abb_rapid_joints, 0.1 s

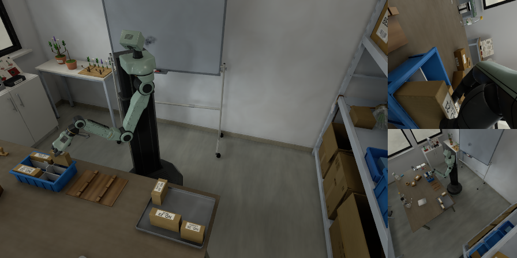R joints 91 23 112 3 -84 -55, 62 -636 195, -46 -41 -79, 67 -74 -1, 20, tips 20 29 149, 20 82 150, 8 54 75, -13 52 68. Torso joints 572. Base. Camera 1523 -495 1334, -67 42 -62, 52 85 2
MoveAbsJ [90.8,22.5,112.2,2.8,-83.9,-55.5], vmax, fine, tool0;
g_MoveTo 19.9;
Set_thumb [19.5,28.9,148.7];
Set_index [20.0,81.8,149.7];
Set_middle [8.5,54.0,75.3];
Set_ring [-13.5,52.2,67.6];
Set_torso [572.1];
Set_base [0.0,0.0,0.0];

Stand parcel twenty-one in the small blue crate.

MoveAbsJ [90.7,21.5,111.5,2.7,-82.2,-55.5], vmax, fine, tool0;
g_MoveTo 4.9;
Set_thumb [20.5,44.7,145.5];
Set_index [21.9,67.6,146.0];
Set_middle [8.4,54.0,75.2];
Set_ring [-13.5,52.3,67.6];
Set_base [0.2,0.0,0.0];
